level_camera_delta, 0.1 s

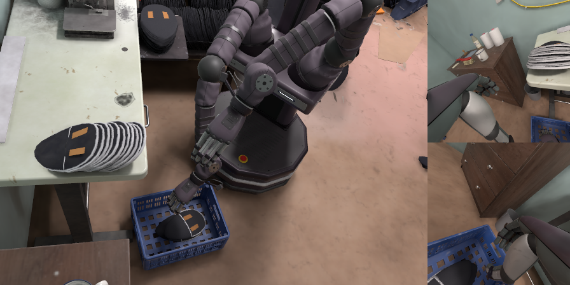R 115 1410 693, -10 99 -2, -66 -8 -75, 43, tips 15 13 140, 21 71 140, 4 70 140, -13 71 136, -28 74 121. L 137 861 630, -13 99 4, 58 4 82, 114, tips 15 24 137, 21 -109 141, 4 -109 141, -13 -110 136, -28 -111 118. Camera 1739, 14 80 59, 98 -17 0

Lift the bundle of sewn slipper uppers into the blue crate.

R505431503501510489499t500500500i500500500m500500500r500501500 L470501497508499516500
